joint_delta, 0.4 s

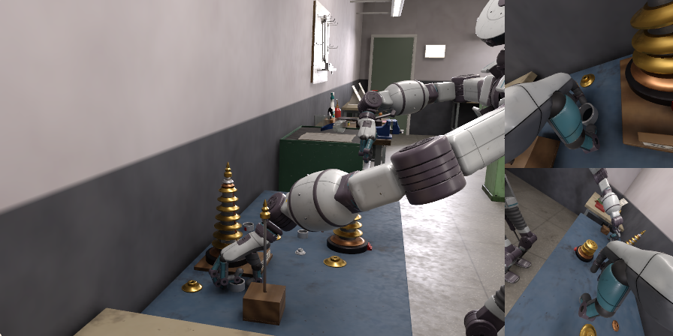R joints 119 87 -105 118 121 -61 -64, 505 -369 242, 0 3 -100, 11 99 3, 35, tips 23 20 139, 24 96 140, 9 55 93. L joints 92 52 -97 87 34 -58 89, 814 385 4, 2 2 -100, -87 -49 -3, 32, tips 24 -22 136, 24 -95 138, 9 -54 93. Torso joints 482. Base. Camera 452 1531 603, 26 -94 -21, -96 -27 1

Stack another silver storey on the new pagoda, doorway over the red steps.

R500500500500500500500499t499500500i500500500m500500500 L499500500499499501500492t500494497i502506497m500500500 B500500500
